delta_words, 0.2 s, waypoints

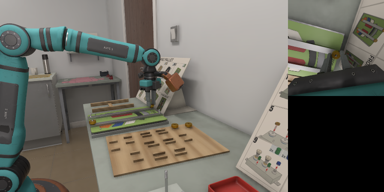R 25 257 899, -1 100 0, 67 0 74, 26. Camera 310, -1 24 97, 100 4 0

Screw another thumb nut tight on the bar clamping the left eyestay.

R away 1 cw 32 close 5
